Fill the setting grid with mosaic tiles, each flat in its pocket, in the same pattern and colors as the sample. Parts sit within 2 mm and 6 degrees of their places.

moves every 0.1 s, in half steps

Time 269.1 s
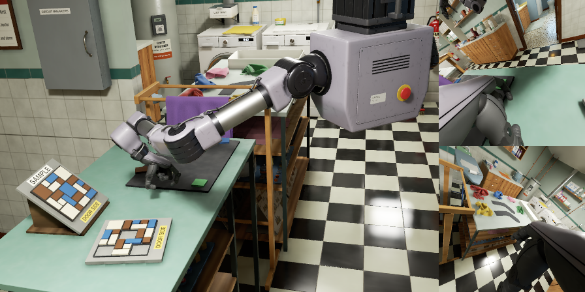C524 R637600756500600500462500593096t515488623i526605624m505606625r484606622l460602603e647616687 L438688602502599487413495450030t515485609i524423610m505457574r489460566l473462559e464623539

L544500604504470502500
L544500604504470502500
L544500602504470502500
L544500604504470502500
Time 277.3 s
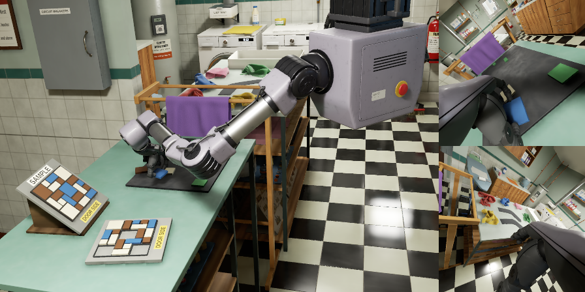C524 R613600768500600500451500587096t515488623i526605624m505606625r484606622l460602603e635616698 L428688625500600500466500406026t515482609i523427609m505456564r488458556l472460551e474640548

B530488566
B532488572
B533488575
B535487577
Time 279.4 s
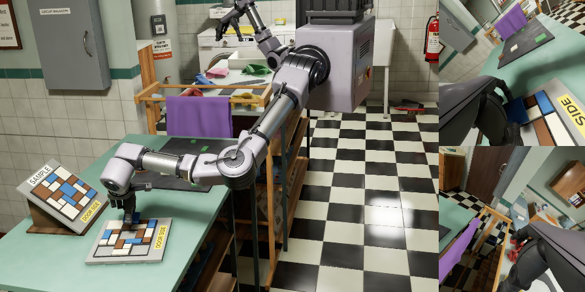C524 R503600785500600500413500549096t515488623i526605624m505606625r484606622l460602603e554616737 L416689552495600500513500401026t515482609i523427610m505455563r488457556l472460551e498633518

L493522438500506506500
L497514478
L498508500
hold
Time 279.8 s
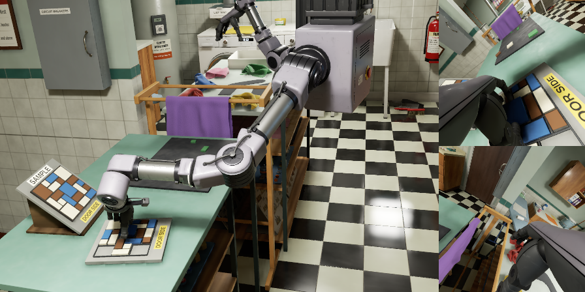C524 R503600785500600500413500549096t515488623i526605624m505606625r484606622l460602603e554616737 L414693544492600500510501401026t515482609i523427610m505455563r488457556l472460551e497632518

hold
hold
hold
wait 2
L496508500500500498500
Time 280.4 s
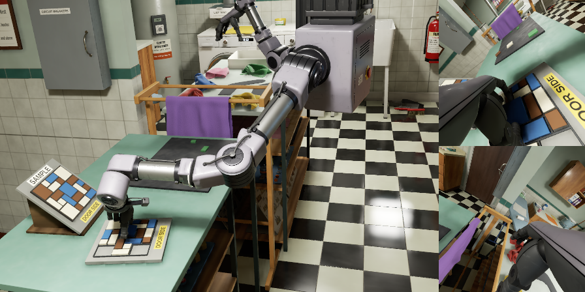C524 R503600785500600500413500549096t515488623i526605624m505606625r484606622l460602603e554616737 L414693544492600500510501401026t515482609i523427610m505455563r488457556l472460551e497632518

L494514502
L494514506500502498500
L498510500
L502506500
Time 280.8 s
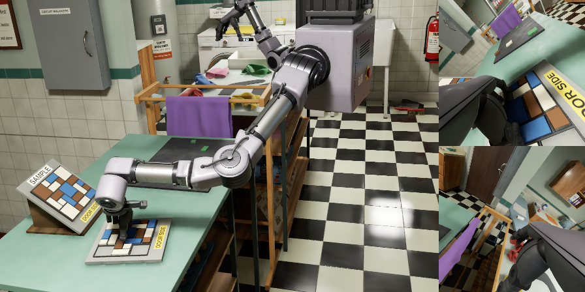C524 R503600785500600500413500549096t515488623i526605624m505606625r484606622l460602603e554616737 L413695545494600500510501400026t515482609i523427610m505455563r488457556l472460551e495635522

L506504500
hold
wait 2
Lt501496499i500503499
Lt501500500i500501500
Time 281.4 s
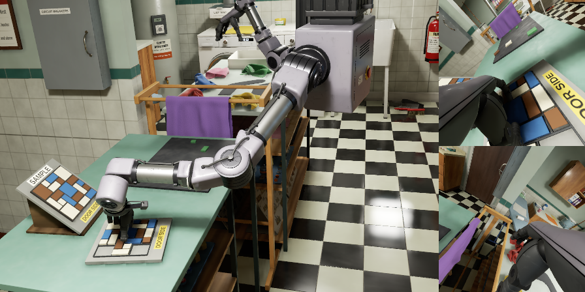C524 R503600785500600500413500549096t515488623i526605624m505606625r484606622l460602603e554616737 L414696545494600500510501400026t515482609i523427610m505455563r488457556l472460551e495635521

L502502500500500502500t500501500i500499500
L502500500
L502490498500500500500t500502500i500499500
L500480504500500498500i500498500
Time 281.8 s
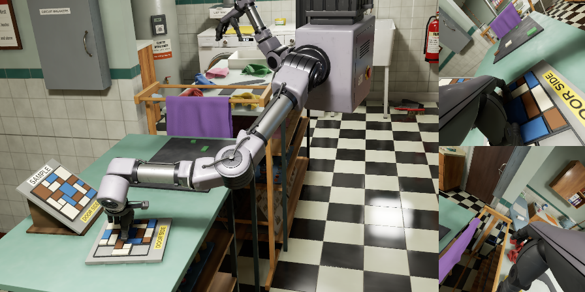C524 R503600785500600500413500549096t515488623i526605624m505606625r484606622l460602603e554616737 L414695545493600500510501400028t515483609i523425610m505455563r488457556l472460551e496634520

L503472526t500503500i500496500m500500501r500501501l500500501
L508472556500502498500m500501505r500502505l500501504
L516476583t500501500i500498500m500502507r500503506l500501504
L518480603502504498500m500502508r500502507l500501504
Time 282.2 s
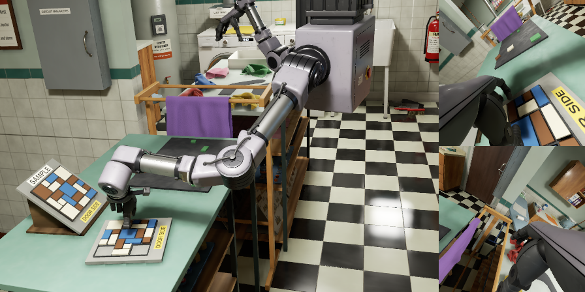C524 R503600785500600500413500549096t515488623i526605624m505606625r484606622l460602603e554616737 L416689555495600500509500400032t515486609i524422610m505456567r488459560l472460554e497635520

L521490607m500500506r500501505l500501504
L519496611500504498500m500500504r500500504
L521500609500504498500m500500503l500501503
L519500609500504498500l500501502
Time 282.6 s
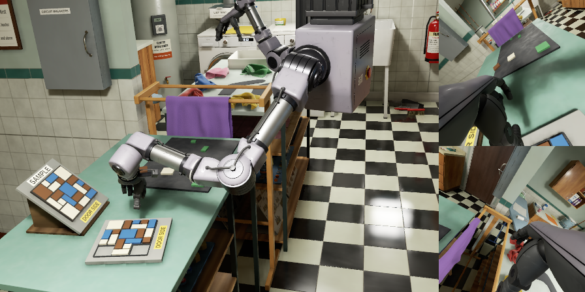C524 R503600785500600500413500549096t515488623i526605624m505606625r484606622l460602603e554616737 L421688579496600500506500400031t515485609i524422610m505457573r489460565l473462558e497646530

L521500607500504498500m500500501
L519500609
L521502607500504498500
L521500611
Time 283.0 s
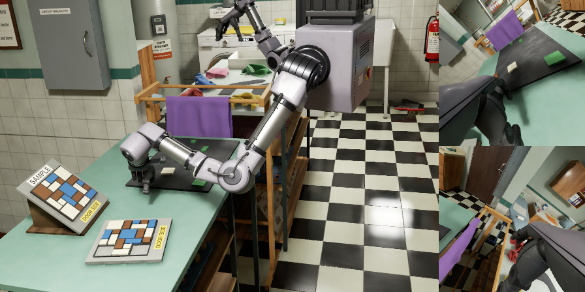C524 R503600785500600500413500549096t515488623i526605624m505606625r484606622l460602603e554616737 L425688602497600500503500400031t515485609i524422610m505457574r489460566l473462560e498657550

L519500611500504498500
L519500609500504498500
L519500607500504498500
L521502611500504498500
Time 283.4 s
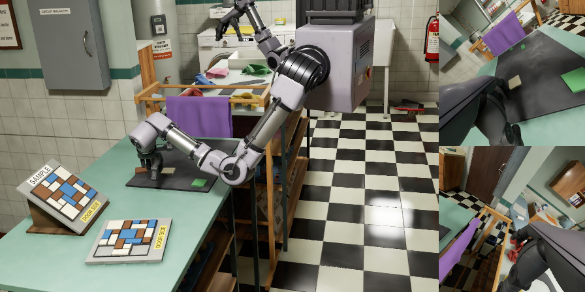C524 R503600785500600500413500549096t515488623i526605624m505606625r484606622l460602603e554616737 L429688626499600500500500400031t515485609i524422610m505457574r489460566l473462560e499661575

L521510609500504500500
L518516603500504500500
L516520585500504500500
L510518558500502500500
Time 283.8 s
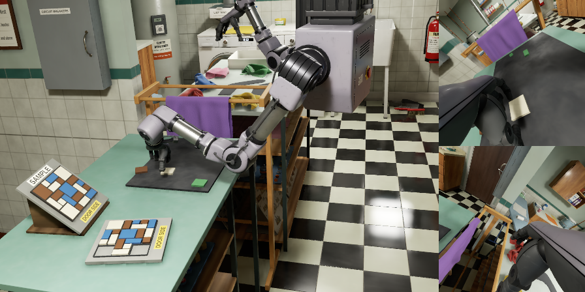C524 R503600785500600500413500549096t515488623i526605624m505606625r484606622l460602603e554616737 L433691648500600500497500400031t515485609i524422610m505457574r489460566l473462560e502660596

L505516528
L502512510
L500506500
L500504498
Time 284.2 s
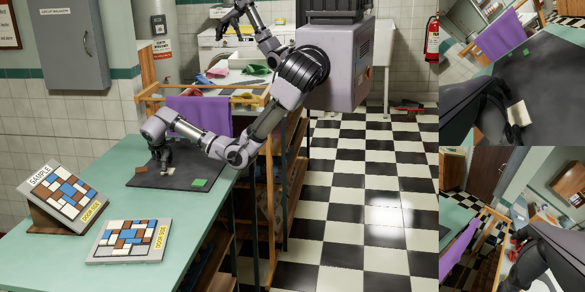C524 R503600785500600500413500549096t515488623i526605624m505606625r484606622l460602603e554616737 L434693651500600500497500400031t515485609i524422610m505457574r489460566l473462560e503660599

hold
hold
hold
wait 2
L500510504
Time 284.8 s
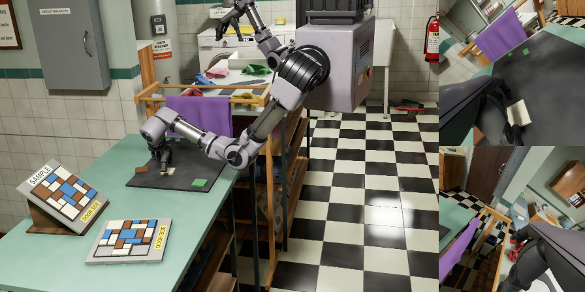C524 R503600785500600500413500549096t515488623i526605624m505606625r484606622l460602603e554616737 L434694651500600500497500400031t515485609i524422610m505457574r489460566l473462560e503660598

L498522508500498500500
L498522506
L498516502
L500510500500500500500
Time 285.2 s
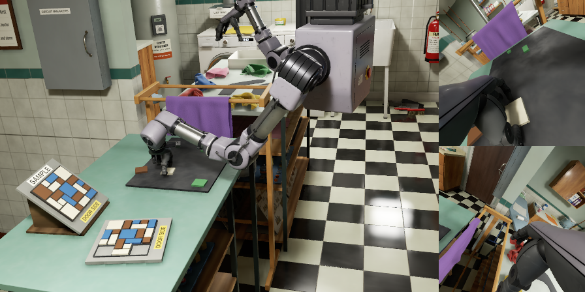C524 R503600785500600500413500549096t515488623i526605624m505606625r484606622l460602603e554616737 L434698652500600500498500400031t515485609i524422610m505457574r489460566l473462560e504660599

Lt501499500
hold
hold
hold
Lt500498500i500503500
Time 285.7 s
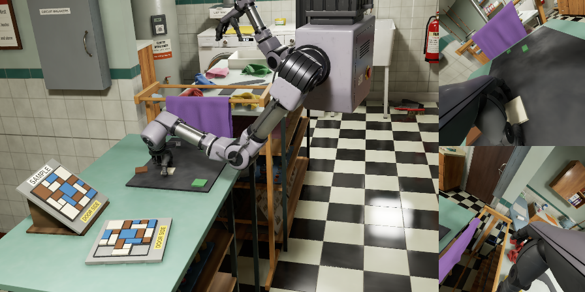C524 R503600785500600500413500549096t515488623i526605624m505606625r484606622l460602603e554616737 L434698652500600500498500400030t516485609i524422610m505457574r489460566l473462560e504660599

Lt500495500i500505500
hold
Lt500501500i500501500
Lt500499500i500503499m500500499l500500499
Lt500496499i499506498m500500497r500500497l500500497
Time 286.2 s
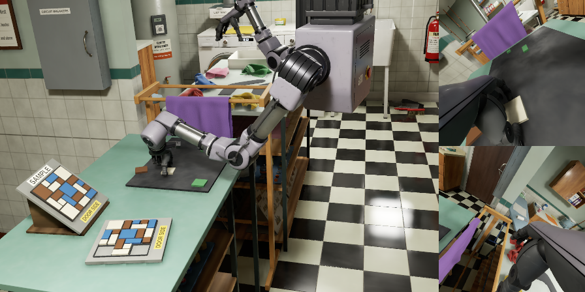C524 R503600785500600500413500549096t515488623i526605624m505606625r484606622l460602603e554616737 L434698652500600500498500400028t515484609i523425610m505457574r489460566l473462559e504660599

Lt501494499i500507498
Lm500500497r500500497
Lt501491498i500508498m500500497r500500497l500500498
Lm500500497l500500498
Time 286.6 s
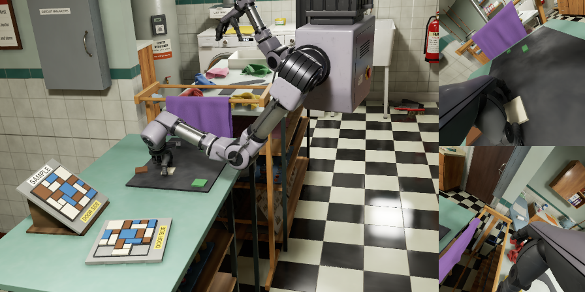C524 R503600785500600500413500549096t515488623i526605624m505606625r484606622l460602603e554616737 L434698652500600500498500400026t515483609i523426610m505457570r489460562l473462556e504660599

Lm500500497r500500497l500500498
L500496500m500500497r500499497l500500498
L500488500
L498478492m500500497r500499497l500499498
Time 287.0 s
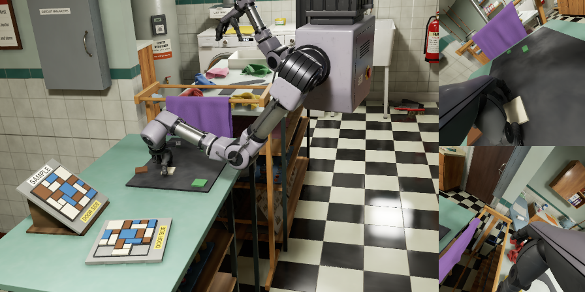C524 R503600785500600500413500549096t515488623i526605624m505606625r484606622l460602603e554616737 L434697652500600500498500400025t515482609i523427610m505457567r488459558l473462554e504660599

L497466468
L497462440500498500500
L496464414m500499498r500499499l500499498
L496472398500498502500
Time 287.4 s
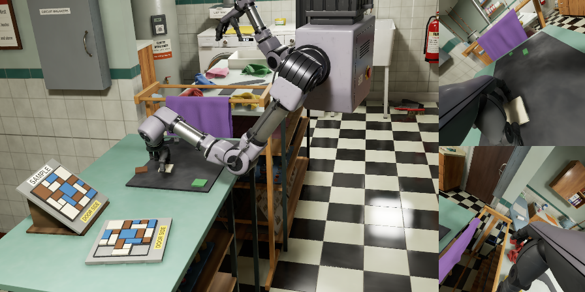C524 R503600785500600500413500549096t515488623i526605624m505606625r484606622l460602603e554616737 L433690641499600500499500400025t515482609i523427610m505456564r488458556l473461552e502662589

L493484392500498502500
L495498392500498500500
L493500392500498500500
L493500392500496500500
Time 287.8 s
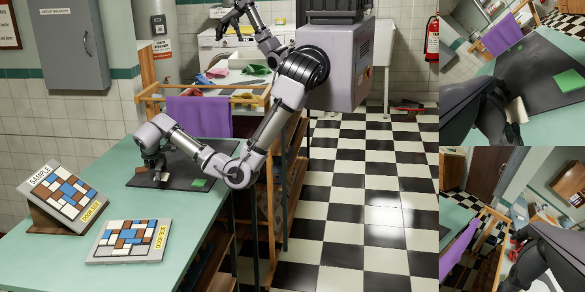C524 R503600785500600500413500549096t515488623i526605624m505606625r484606622l460602603e554616737 L432688618498600500501500400026t515482609i523427610m505456563r488457556l472461551e501662565

L493500392
L495500394502498502500
L493500392502498502500
L493500394500498502500
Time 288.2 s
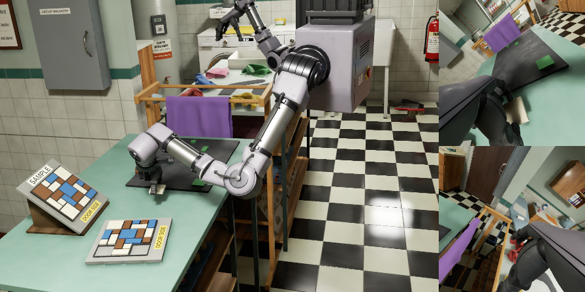C524 R503600785500600500413500549096t515488623i526605624m505606625r484606622l460602603e554616737 L431688594497600500503500400026t515482609i523427610m505456563r488457556l472461551e502654537

L493500394500496502500
L495500392
L495500394500498500500
L493500394500498502500
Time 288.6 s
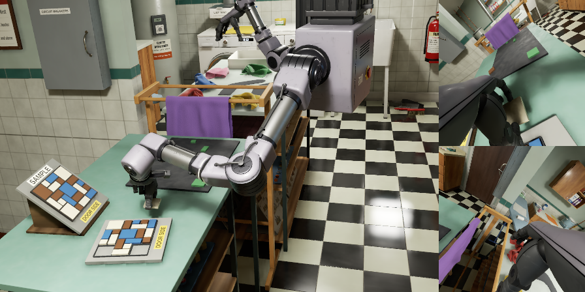C524 R503600785500600500413500549096t515488623i526605624m505606625r484606622l460602603e554616737 L429688571496600500505500400026t515482609i523427610m505456563r488457556l472461551e504636515

L493500394
L493500394500496502500
L493500392
L496502396500498500500
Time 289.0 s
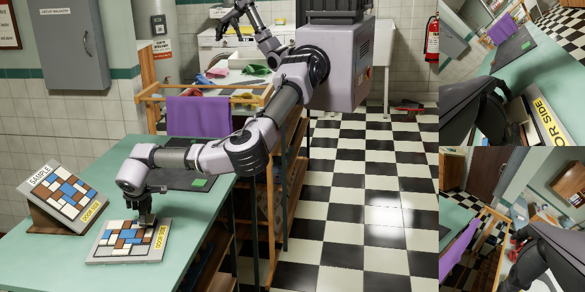C524 R503600785500600500413500549096t515488623i526605624m505606625r484606622l460602603e554616737 L428688548494600500507500400026t515482609i523427610m505456563r488457556l472461551e504616503

L495508394500498500500
L494514400500498502500
L497516422500498502500
L498514448500498500500
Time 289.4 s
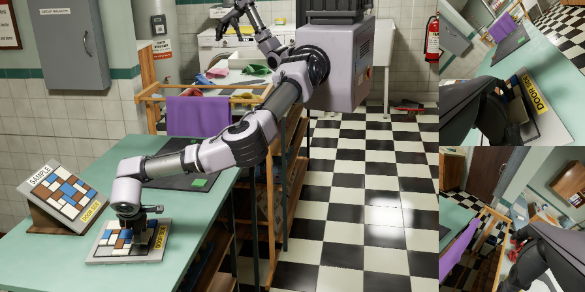C524 R503600785500600500413500549096t515488623i526605624m505606625r484606622l460602603e554616737 L426690528492600501509501400026t515482609i523427610m505456563r488457556l472461551e503611502

L499514474
L500512494
hold
hold
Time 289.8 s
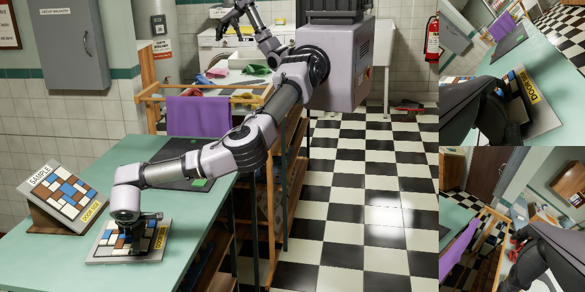C524 R503600785500600500413500549096t515488623i526605624m505606625r484606622l460602603e554616737 L426693524493600501509501400026t515482609i523427610m505456563r488457556l472461551e503615503

hold
hold
hold
L496510498500500502500
L492518498500500504500
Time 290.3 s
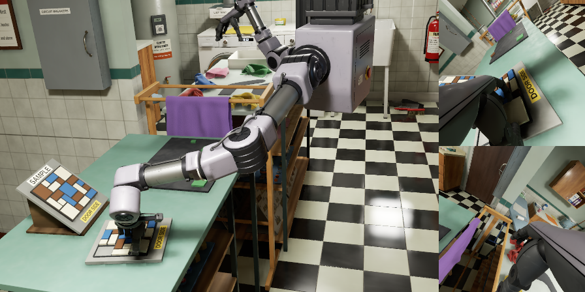C524 R503600785500600500413500549096t515488623i526605624m505606625r484606622l460602603e554616737 L426694524492600501509501400026t515482609i523427610m505456563r488457556l472461551e503616504

L494516502
L498508500
L502504498
L504504500
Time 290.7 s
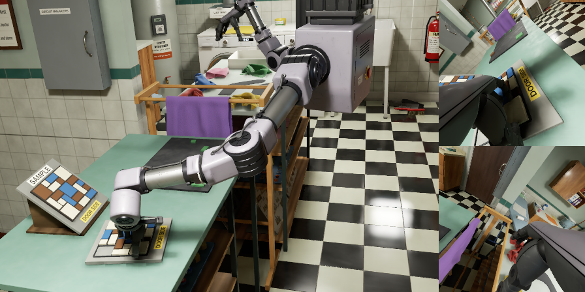C524 R503600785500600500413500549096t515488623i526605624m505606625r484606622l460602603e554616737 L425696525491600501509501400026t515482609i523426610m505456563r488457556l472461551e503619505

hold
L502502498
L502502498
hold
Lt502495499i499506499l500499500
Lt501498500i500502500
L502502498500502502500t500501500i500499500l500501500
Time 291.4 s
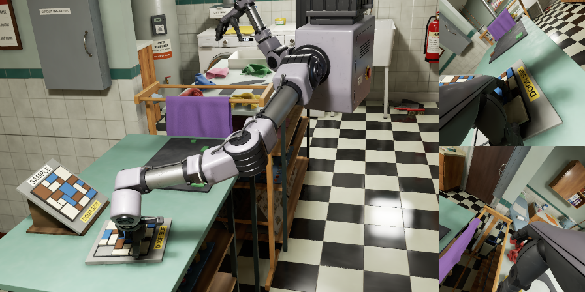C524 R503600785500600500413500549096t515488623i526605624m505606625r484606622l460602603e554616737 L425696525491600501509501400026t515482609i523426610m505456563r488457556l472460551e503618505

Ll500501500
L502500498t500502500i500499500
L502492500t500502500i500499500
L500480504500500498500t500504500i500497500
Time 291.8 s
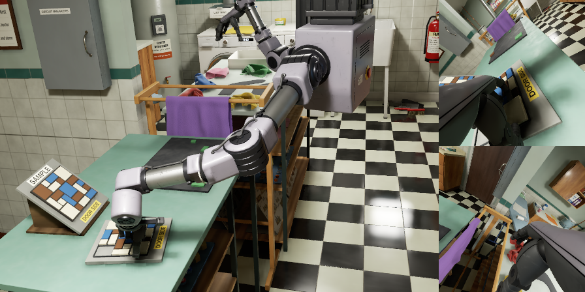C524 R503600785500600500413500549096t515488623i526605624m505606625r484606622l460602603e554616737 L426695524490600501509502400028t515483609i524424610m505456563r488457556l472461551e504617504

L495472528500498498500t500503500
L490472558m500501504r500501503l500501503
L490476587500496498500t501500500m500501507r500501505l500501504
L486480603500496498500m500501507r500501505l500502505
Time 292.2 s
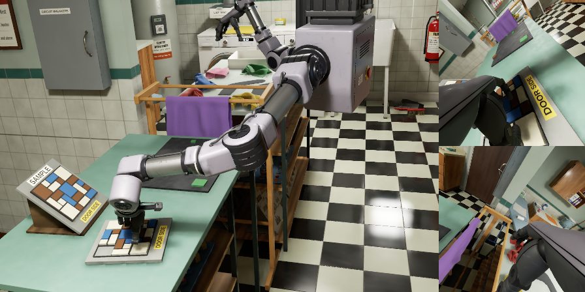C524 R503600785500600500413500549096t515488623i526605624m505606625r484606622l460602603e554616737 L424689535492600500511501401032t515486609i524422610m505457567r488458558l473462553e503614503

L485490613502496498500i500501500m500500506r500501506l500501505
L483498613502494498500m500500504r500501505l500500504
L483500611500494498500m500500503r500501504l500500503
L483498613500494500500
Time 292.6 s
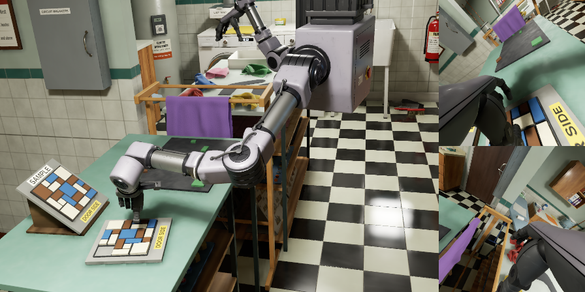C524 R503600785500600500413500549096t515488623i526605624m505606625r484606622l460602603e554616737 L421688560494600500514501401031t516485609i524422610m505457573r489460565l473462558e502632513

L485498611500496500500l500500501
L485500611500496498500
L485502613500494498500
L485502611500494498500
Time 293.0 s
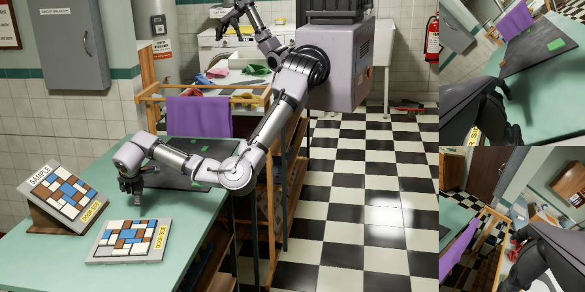C524 R503600785500600500413500549096t515488623i526605624m505606625r484606622l460602603e554616737 L418688584496600500518501402031t516485609i524423610m505457574r489460566l473462559e497649535

L485500609500496500500
L483498611500496500500
L485500615500494498500
L485500613
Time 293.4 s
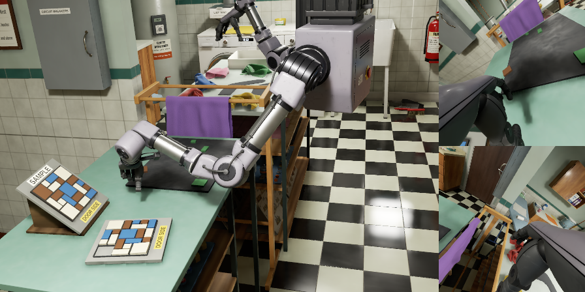C524 R503600785500600500413500549096t515488623i526605624m505606625r484606622l460602603e554616737 L414688608497600500522501402031t516485609i524423610m505457574r489460566l473462559e493656561

L485500611500496498500
L483500611500494498500
L483500613
L485502611500496500500
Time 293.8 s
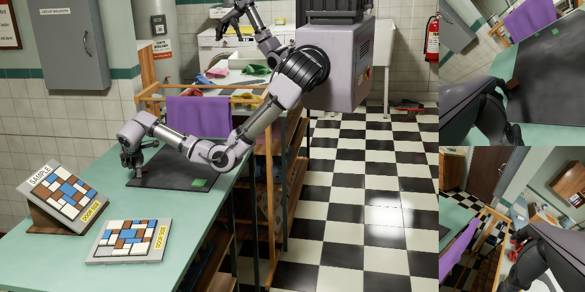C524 R503600785500600500413500549096t515488623i526605624m505606625r484606622l460602603e554616737 L411688632499600500524500403031t516485609i524423610m505457574r489460566l473462559e490654585

L485508609500494500500
L485516607500494500500
L488520587500496500500
L490520558
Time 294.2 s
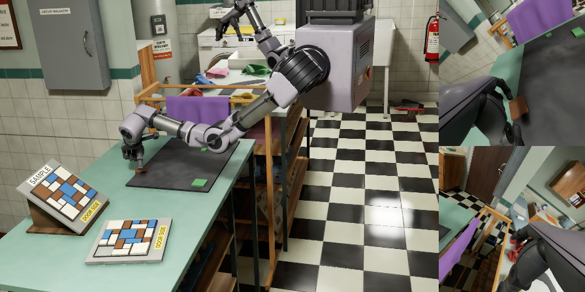C524 R503600785500600500413500549096t515488623i526605624m505606625r484606622l460602603e554616737 L409690653500600500527500404031t516485609i524423610m505457574r489460566l473462559e488644603

L495516526
L498512508
hold
L498504498
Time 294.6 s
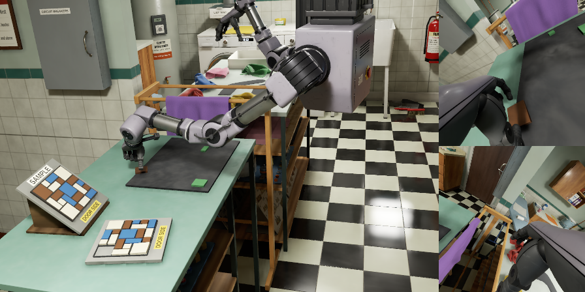C524 R503600785500600500413500549096t515488623i526605624m505606625r484606622l460602603e554616737 L408693658500600500528500404031t516485609i524423610m505457574r489460566l473462559e487642606

hold
hold
hold
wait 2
L500512502
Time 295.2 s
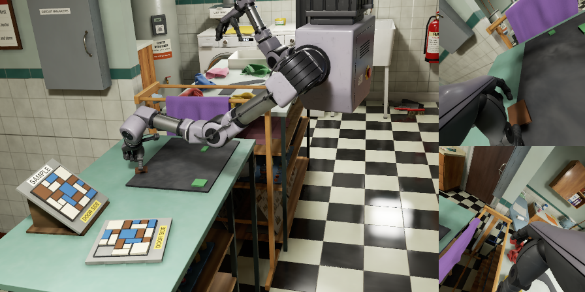C524 R503600785500600500413500549096t515488623i526605624m505606625r484606622l460602603e554616737 L408693658500600500528500404031t516485609i524423610m505457574r489460566l473462559e487642606

L500522504
L502522504
L500516502
L500510500
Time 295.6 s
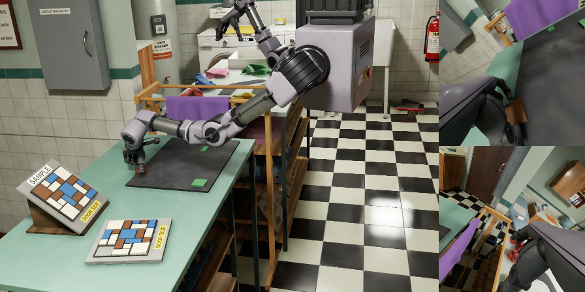C524 R503600785500600500413500549096t515488623i526605624m505606625r484606622l460602603e554616737 L408697659500600500528500404031t516485609i524423610m505457574r489460566l473462559e487642606

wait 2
Lt500498500i500502500
Lt500494500i500505500
hold
Lt500500499i500502500
